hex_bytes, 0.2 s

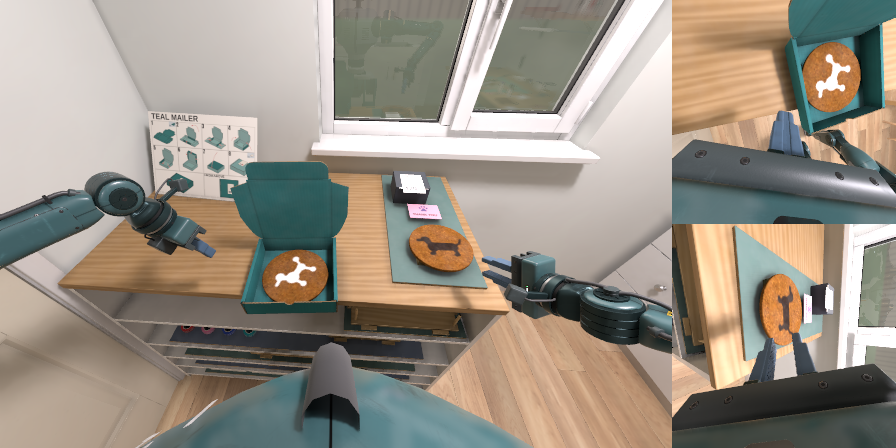R 348 448 335, -23 54 81, -15 -84 52, 24. L -292 425 362, 29 93 22, 89 -18 -43, 0. Base. Camera 1421, 0 68 73, 100 0 0

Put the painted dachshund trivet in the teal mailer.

7F778F89E77D7FD7FBC8F800800800800800800FFF800800800
